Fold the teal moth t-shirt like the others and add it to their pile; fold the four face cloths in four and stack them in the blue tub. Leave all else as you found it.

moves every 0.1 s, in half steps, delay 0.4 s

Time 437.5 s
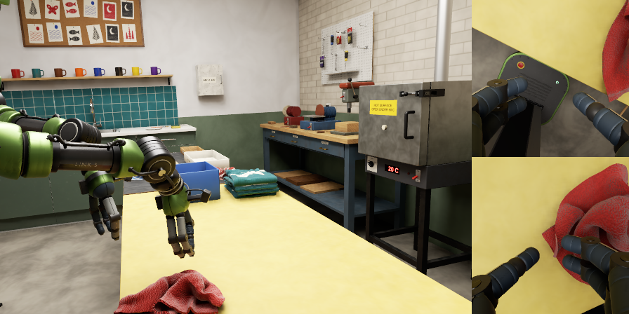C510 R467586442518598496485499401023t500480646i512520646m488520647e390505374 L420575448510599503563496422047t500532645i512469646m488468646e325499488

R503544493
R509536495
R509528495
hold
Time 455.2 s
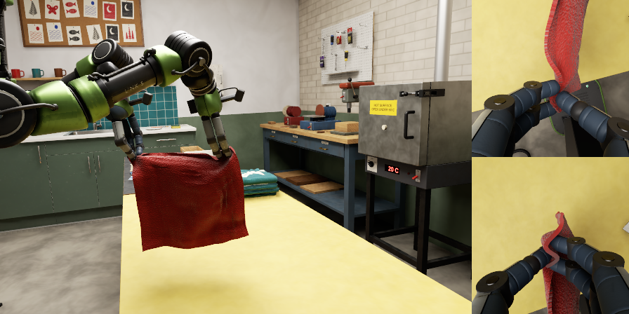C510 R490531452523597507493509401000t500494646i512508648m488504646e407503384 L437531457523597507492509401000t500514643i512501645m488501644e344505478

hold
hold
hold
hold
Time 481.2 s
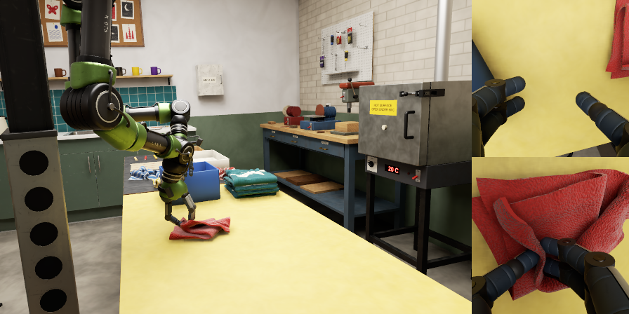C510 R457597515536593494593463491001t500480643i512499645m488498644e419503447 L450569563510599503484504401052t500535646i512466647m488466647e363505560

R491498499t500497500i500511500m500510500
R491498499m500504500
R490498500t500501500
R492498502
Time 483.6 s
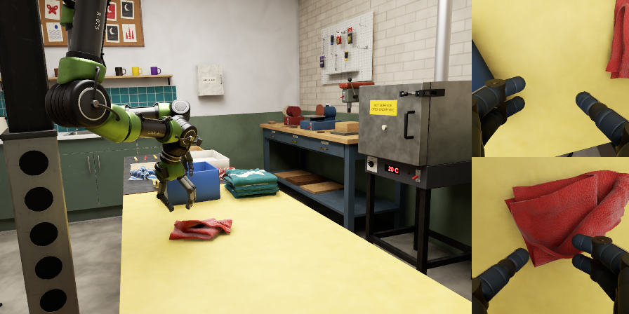C510 R452582516520598500596480479044t500469646i512530646m488530647e413501443 L450569563510599503484504401052t500535646i512466647m488466647e363505560

R561490489506518502500
R563492490508520503500
R562498492507520505500
R562506494504520505500
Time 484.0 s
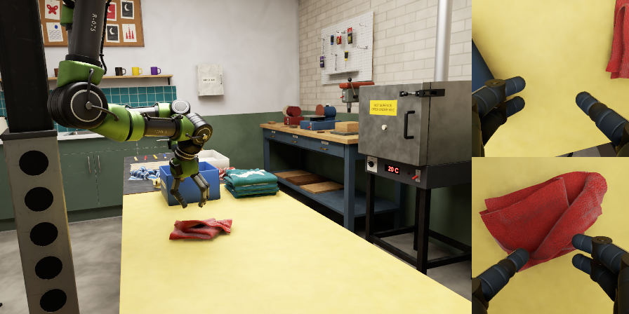C510 R463580514517599502594485469044t500469646i512530646m488530647e410502449 L450569563510599503484504401052t500535646i512466647m488466647e363505560

R560516498501522506500
R559522499501522506500
R553524500501522506500
R546522500499520504500
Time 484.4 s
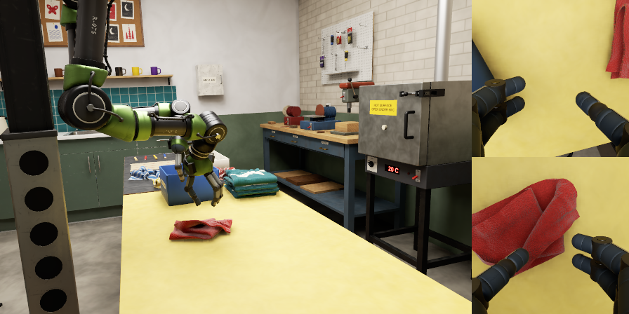C510 R475579512514599505589489456044t500469646i512530646m488530647e413504457 L450569563510599503484504401052t500535646i512466647m488466647e363505560

R536518501501516503500
R524512500501512503500
R513508499
hold
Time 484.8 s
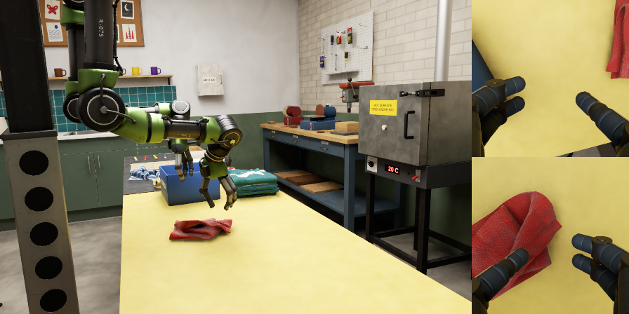C510 R484582512512599504584492447044t500469646i512530646m488530647e418505461 L450569564510599503484504401052t500535646i512466647m488466647e363505560

hold
hold
R497508501501500506500t500505500i500496500m500496500
R497520501504498512500t500506500m500495500
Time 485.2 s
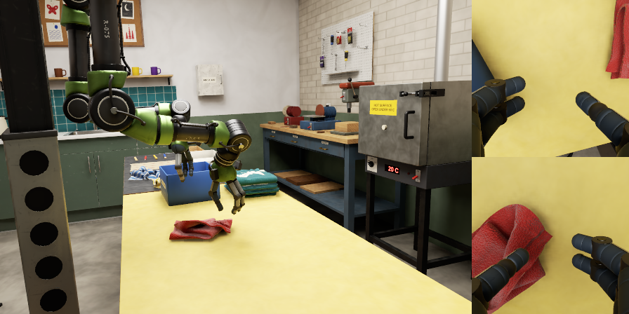C510 R489585512510599503580494440044t500469646i512530646m488530647e423505464 L450569563510599503484504401052t500535646i512466647m488466647e363505560

R497534501505498521500i500495500
R497542501509496526500t500504500i500496500m500495500
R496544502510496528500t500502499i500499500m500499500
R496540502509496526500t500507498i500496499m500495499
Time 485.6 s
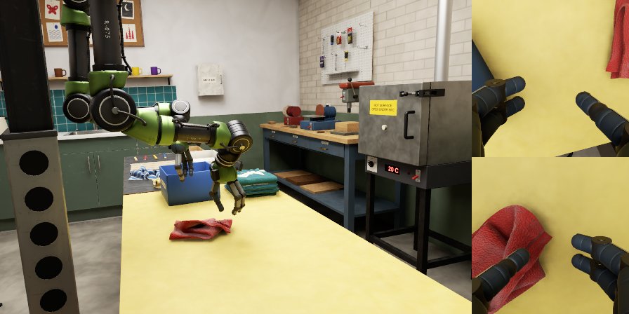C510 R489586512508600504580496440041t500471646i512529646m488528647e423505464 L450569563510599503484504401052t500535646i512466647m488466647e363505560

R496532502508498520500t500501500i500498500m500499500
R496522499504498515500t500504499i500497499m500497499
R497514501t500497501i500499501m500500501
R498510499
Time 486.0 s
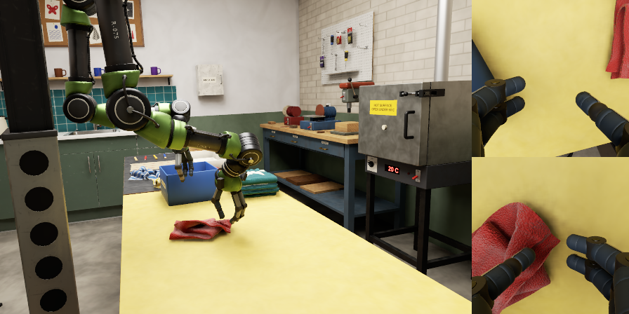C510 R489593513493599508581510442031t500476645i512525646m488524646e432505468 L450569564510599503484504401052t500535646i512466647m488466647e363505560

R498510499
R498512499
R498512499
R500510500
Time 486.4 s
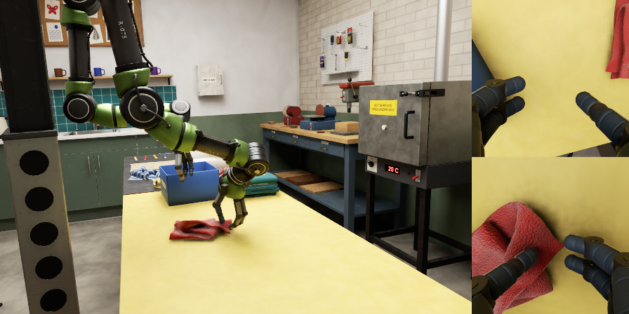C510 R488597513485598511580519443028t500477645i512523646m488522647e440505471 L450569563510599503484504401052t500535646i512466647m488466647e363505560

R498510499
R498510499
hold
R497504501
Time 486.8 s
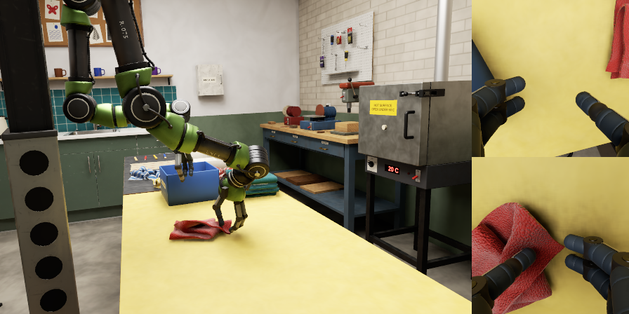C510 R488599513485598511580519443029t500476645i512522647m488522647e441504471 L450569563510599503484504401052t500535646i512466647m488466647e363505560

R497504501
hold
Rt500501500
R498500499
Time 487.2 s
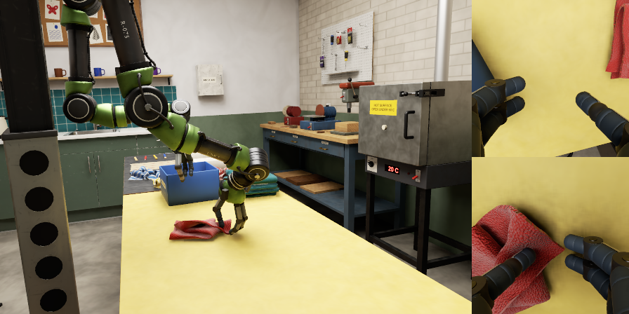C510 R488601513485598511580519443029t500476645i512522647m488522647e442504471 L450569563510599503484504401052t500535646i512466647m488466647e363505560

hold
R498500499500500500500
hold
Rt500505500i500494500m500494500
hold
Rt500505500m500494500
Rt500505500i500494500m500494500
Rt500505500i500494500m500494500
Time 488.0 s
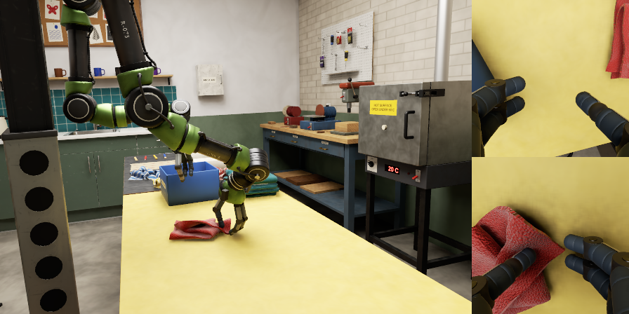C510 R488601513484598511580519443029t500476645i512522647m488522647e442504472 L450569563510599503484504401052t500535646i512466647m488466647e363505560

Rt500505500i500494500m500494500
Rt500505500i500494499m500494499
Rt500505500i500494500m500494500
Rt500505500i500495500m500494500
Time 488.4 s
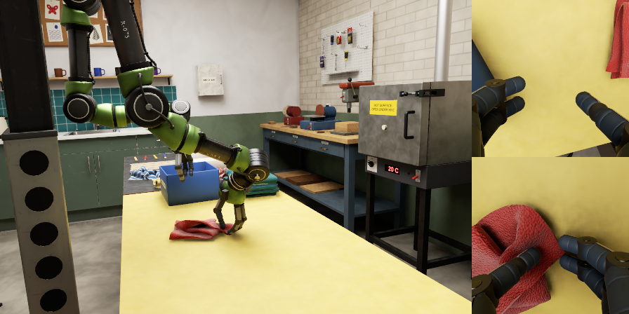C510 R488601513484598511580519443017t500482645i512516647m488516647e442504472 L450569563510599503484504401052t500535646i512466647m488466647e363505560

Rt500505500i500495500m500495500
Rt500505500i500494500m500494500
Rt500505500i500494500m500494500
Rt500505500i500495500
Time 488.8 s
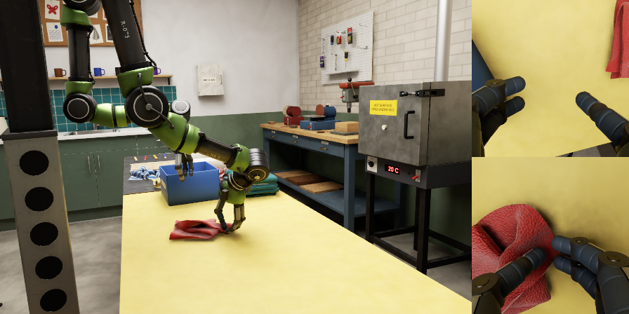C510 R488601513484598511580519443003t500489645i512509647m488509647e442504472 L450569563510599503484504401052t500535646i512466647m488466647e363505560

Rt500506500m500496499
Rt500511495i500491496m500490495
Rt500520488i500483491m500483491
Rt500527482i500477487m500477487
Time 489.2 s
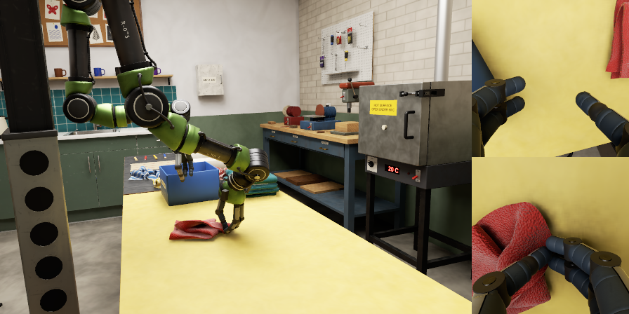C510 R488601513484598511580519443000t500493646i512503647m488503648e442504472 L450569563510599503484504401052t500535646i512466647m488466647e363505560

hold
Rt500523485
hold
hold
hold
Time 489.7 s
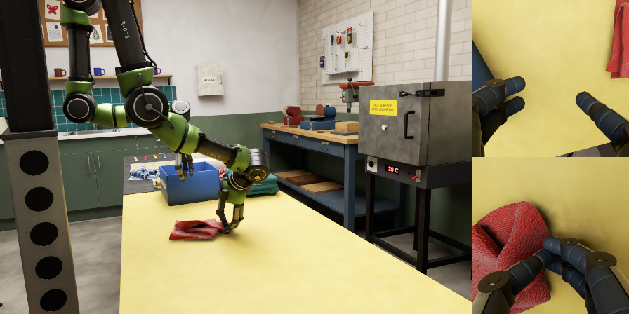C510 R488601513484598511580519443000t500499644i512500646m488500646e442504472 L450569563510599503484504401052t500535646i512466647m488466647e363505560

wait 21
R498496499t500516489i500486491m500487491
R500494500499500497500t500497498i500505498m500506498
R501490498t500481501i500520500m500527501
R501488498498500496500t500475502i500525501m500523501
R501486498498500496500
R501486498496500495500t500483501i500517501m500514500
R499486497496500495500
R499486497
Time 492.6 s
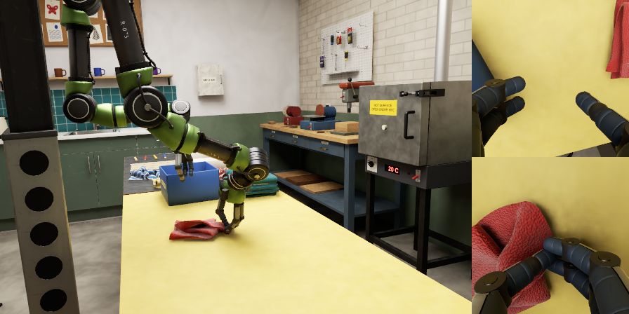C510 R488600513485598511580518443000t500496642i512504645m488505645e441504471 L450569563510599503484504401052t500535646i512466647m488466647e363505560

R499486497498500496500
R501486498496500495500
R501486498496498495500
R501488498496498495500
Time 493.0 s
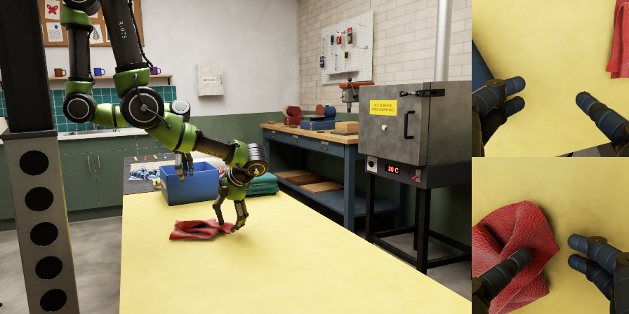C510 R489598513488599509581515443040t500471645i512528647m488527647e439505471 L450569563510599503484504401052t500535646i512466647m488466647e363505560

R501488498
R499490497498500496500
R501490498
hold
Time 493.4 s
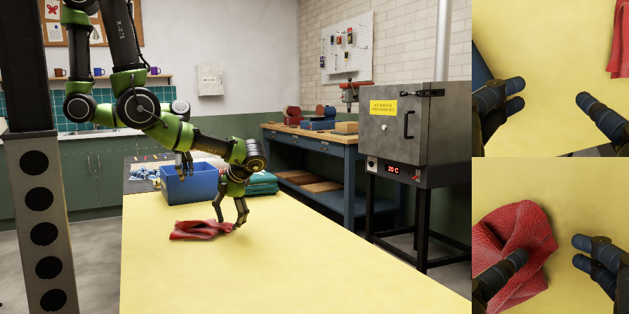C510 R489596512490599507581512443044t500469645i512530647m488530647e437505470 L450569563510599503484504401052t500535646i512466647m488466647e363505560

hold
R498498499
hold
hold
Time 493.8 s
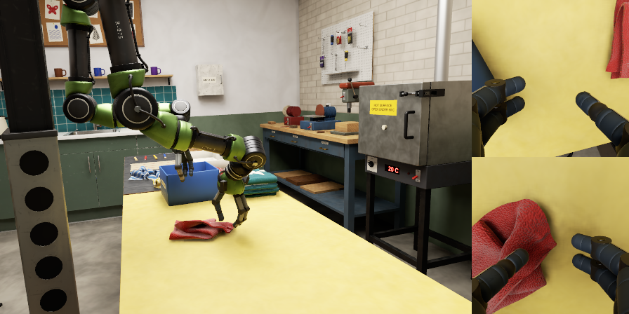C510 R490594512493600505581509443044t500469645i512530647m488530647e435505469 L450569563510599503484504401052t500535646i512466647m488466647e363505560

hold
R499500502500494500500t500504500i500495500m500496500
R499502504500488500500m500495500
R499504509498480499500t500504500i500495500m500495500
R498506511498474499500i500499500m500499500
R496508512500468500500t500506499i500494499m500495499
R498508511500468500500t500502500i500498500m500498500
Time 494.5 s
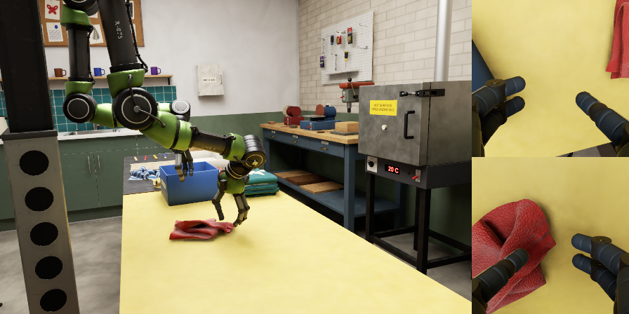C510 R490594512493600505582509444041t500470645i512528647m488529647e436505470 L450569563510599503484504401052t500535646i512466647m488466647e363505560

R498508511500470500500t500507499i500494499m500494499
R497508508500474500500t500499500i500501500m500501500
R497504508500478500500t500499500m500501500
R498504506500484500500t500498501
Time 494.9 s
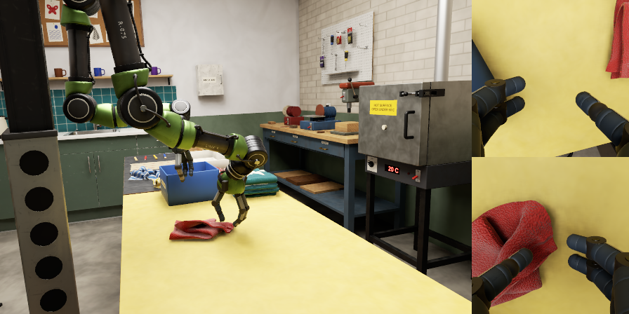C510 R490595514492600504589508455034t500474645i512525647m488525646e438505471 L450569563510599503484504401052t500535646i512466647m488466647e363505560

R498504503t500499501
R499508502
R498510499
R498514499
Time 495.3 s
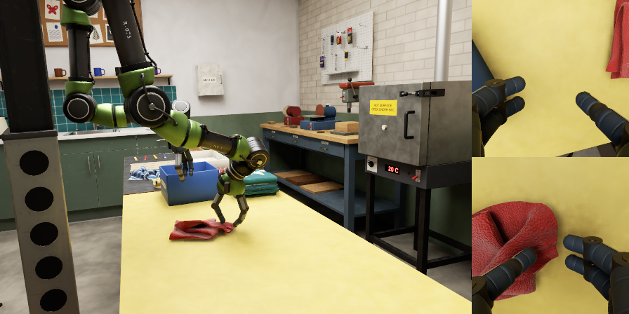C510 R490597515492600502595508470029t500476645i512522646m488523646e442504474 L450569563510599503484504401052t500535646i512466647m488466647e363505560

R498516499
R498518499
R498516499
R498514499
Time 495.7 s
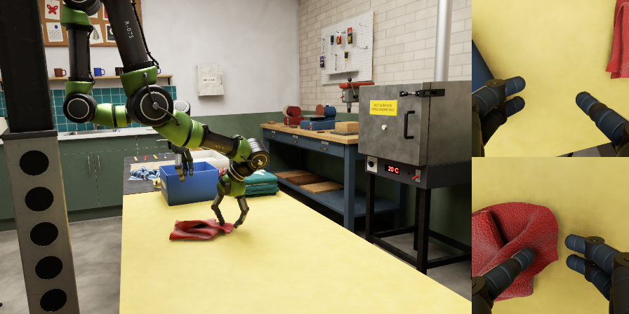C510 R490598516492600502596509474031t500475646i512523646m488524646e444504475 L450569563510599503484504401052t500535646i512466647m488466647e363505560

R500512500
hold
R498506499
hold
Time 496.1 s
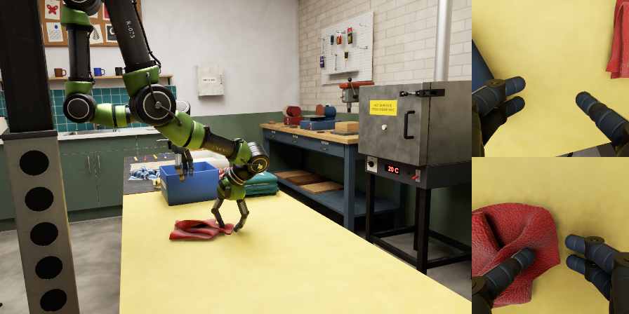C510 R490601516492600502596509474031t500475646i512523646m488524646e445503475 L450569563510599503484504401052t500535646i512466647m488466647e363505560

Rt500501500
hold
hold
Rt500504500i500496500m500497500
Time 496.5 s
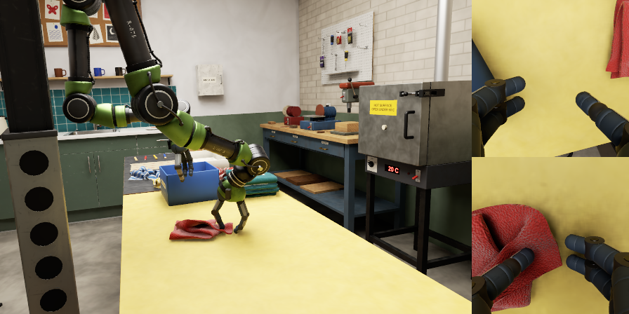C510 R490602516491600502596509474032t500475645i512523646m488524646e446503476 L450569563510599503484504401052t500535646i512466647m488466647e363505560

R497504501499500497500t500505500m500496500
Rt500500501i500496500
R496504499499500494500t500499500i500496500m500496500
R496506499i500496500m500496500
Ri500496500
R494506501i500496500m500496500
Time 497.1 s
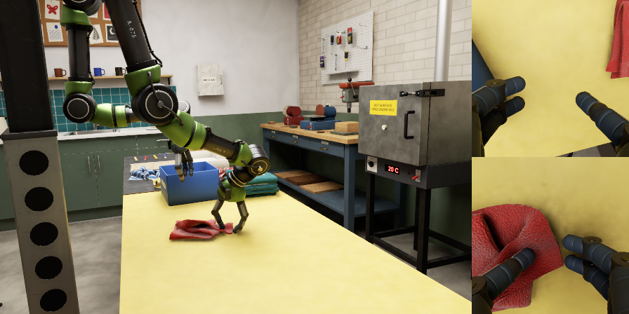C510 R489602516491600502596509474027t500476645i512520646m488521646e446503476 L450569564510599503484504401052t500535646i512466647m488466647e363505560

R494504501499500497500i500496501m500496501
R493504500498500496500i500495500
Ri500495500m500496500
R493506500i500494500m500494500
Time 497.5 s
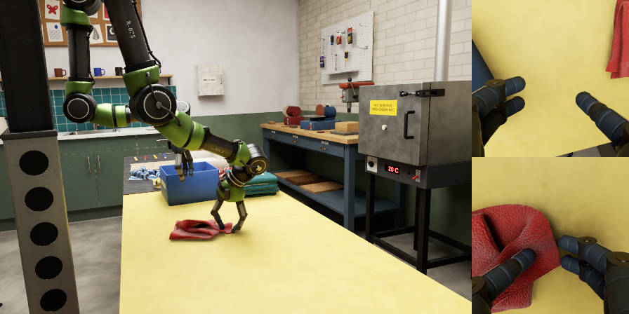C510 R489602516493600502596508474023t500476645i512516646m488517646e445503476 L450569563510599503484504401052t500535646i512466647m488466647e363505560

R493506500501500496500i500495500m500494500
Ri500494500m500494500
Ri500494499m500494499
Ri500494499m500494499
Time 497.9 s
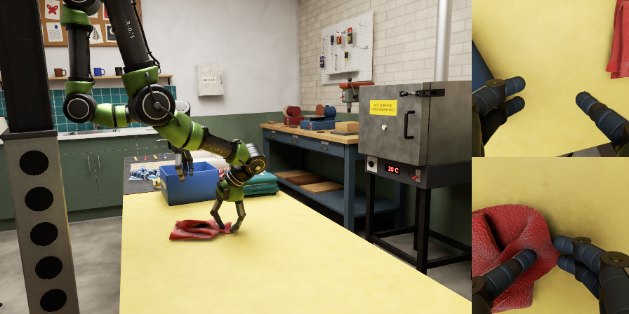C510 R489602516494600501596506474017t500477644i512511647m488512647e444504475 L450569563510599503484504401052t500535646i512466647m488466647e363505560

Ri500494500m500494500
Rm500495500
Ri500499500m500497500
Rt500508498i500493496m500492496
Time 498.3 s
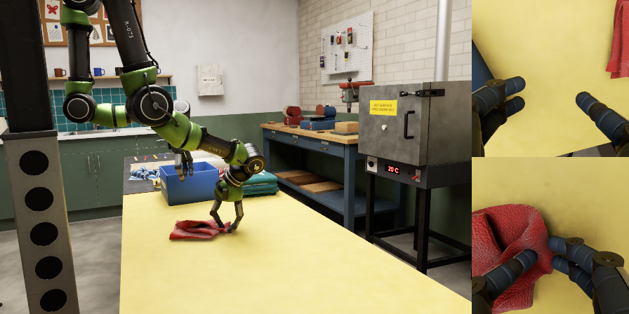C510 R489602516495600502597505474010t500478644i512504647m488506647e443504475 L450569563510599503484504401052t500535646i512466647m488466647e363505560

Rt500518494i500486492m500485492
Rt500524490i500481489m500481489
hold
hold
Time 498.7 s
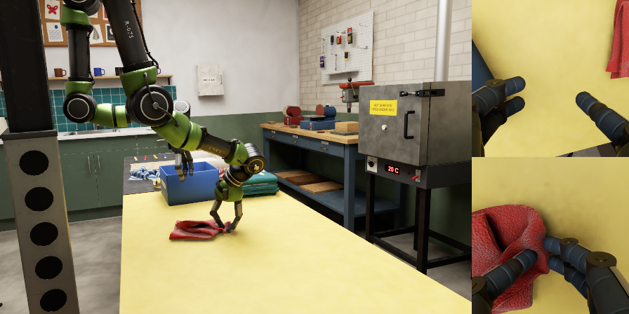C510 R489602516495600502597505475007t500478644i512501647m488503647e443504475 L450569563510599503484504401052t500535646i512466647m488466647e363505560

hold
R496496499499506497500
R492488502499510494500
R488474504498516492500
R485464504500520490500m500486492
R481458506500524490500
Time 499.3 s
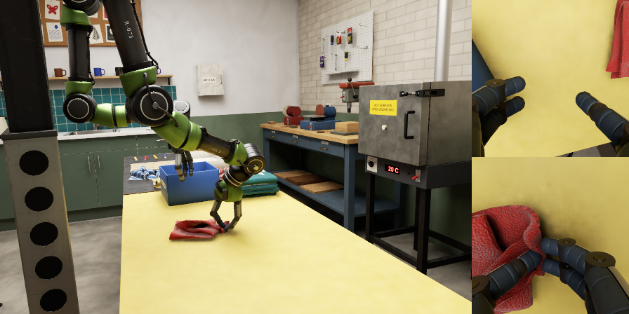C510 R488602516495600502597505474000t500483643i512498645m488497644e443504475 L450569564510599503484504401052t500535646i512466647m488466647e363505560

R478458507500524490500
R475460507501528491500
R474462509503534492500
R472464510505536493500
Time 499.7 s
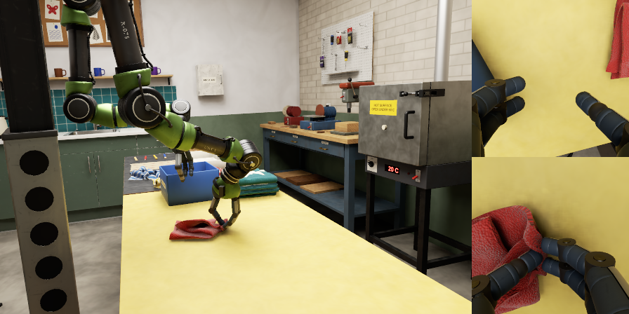C510 R487599517499600501594501467000t500484643i512498645m488497644e437505472 L450569564510599503484504401052t500535646i512466647m488466647e363505560

R470464511506538495500
R469466510506536495500
R466468511506536495500
R465472512503538495500
